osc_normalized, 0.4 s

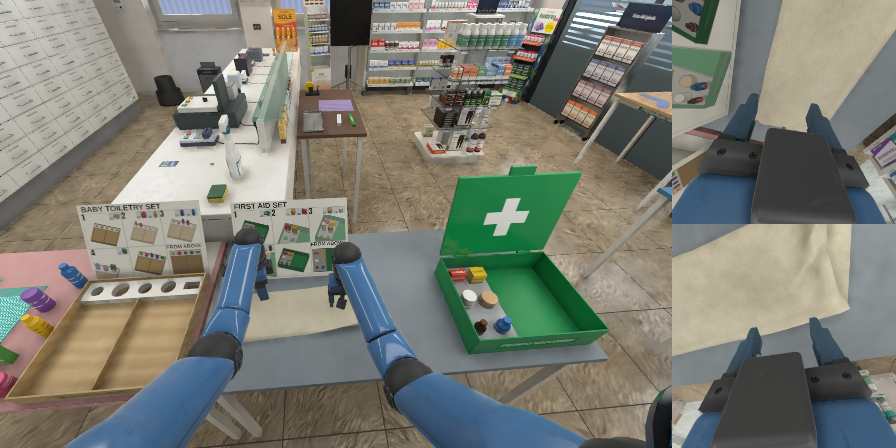R 573 -70 879, 0 0 -100, -4 -100 0, 70. L 648 194 879, 0 0 -100, -98 -18 0, 70. Base. Camera 113 -7 1647, 73 -6 -68, -8 -100 0

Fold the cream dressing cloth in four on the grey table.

[-0.046, 0.176, -0.022, -0.007, -0.002, 0.036, -0.48, 0.022, -0.120, -0.018, -0.001, 0.001, -0.445, -0.49, 0.000, 0.000, 0.000]
